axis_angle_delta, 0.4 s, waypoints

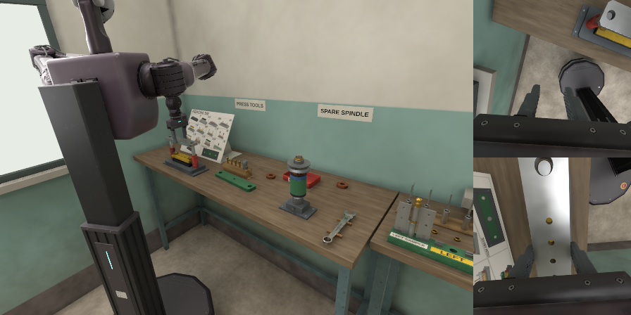R 493 10 169, -1 -1 -100, -87 49 0, 56. L 442 272 315, 0 0 -100, -27 -96 0, 38. Base. Camera -684 -657 561, 89 26 -37, 25 -97 -8

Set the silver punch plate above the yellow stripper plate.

right position: -0.1 0.1 -0.2; rotation: 0.19 -0.95 0.25 0.1; gripper: 4.6
left position: -0.2 0.1 0.0; rotation: -0.40 -0.91 -0.13 0.1
base: 0.0 0.0 0.0
